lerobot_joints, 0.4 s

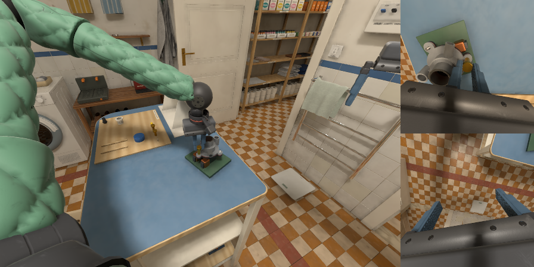R joints 111 51 -81 119 -66 105 -93, 598 -189 1214, 0 0 -100, 24 97 0, 110. L joints -42 130 38 133 103 -63 105, 563 251 966, 1 1 -100, -63 78 0, 20. Torso joints 597. Base. Head 26 36. Camera 140 38 1372, 73 35 -59, 44 -90 0
{"right_j1.pos": 110.9, "right_j2.pos": 50.5, "right_j3.pos": -80.8, "right_j4.pos": 119.2, "right_j5.pos": -65.6, "right_j6.pos": 104.9, "right_j7.pos": -93.0, "right_grip.pos": 100, "left_j1.pos": -42.1, "left_j2.pos": 129.7, "left_j3.pos": 38.1, "left_j4.pos": 133.1, "left_j5.pos": 103.5, "left_j6.pos": -63.3, "left_j7.pos": 105.4, "left_grip.pos": 18, "t1.pos": 596.7, "forward.pos": 0.0, "left.pos": 0.0, "turn_left.pos": 0.0, "pan.pos": 25.9, "tilt.pos": 35.6}

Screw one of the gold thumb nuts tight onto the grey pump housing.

{"right_j1.pos": 110.9, "right_j2.pos": 50.5, "right_j3.pos": -80.8, "right_j4.pos": 119.2, "right_j5.pos": -65.7, "right_j6.pos": 104.9, "right_j7.pos": -93.0, "right_grip.pos": 100, "left_j1.pos": -45.2, "left_j2.pos": 127.3, "left_j3.pos": 41.8, "left_j4.pos": 133.0, "left_j5.pos": 102.0, "left_j6.pos": -65.8, "left_j7.pos": 53.7, "left_grip.pos": 9, "t1.pos": 597.2, "forward.pos": 0.0, "left.pos": 0.0, "turn_left.pos": 0.0, "pan.pos": 25.9, "tilt.pos": 35.6}
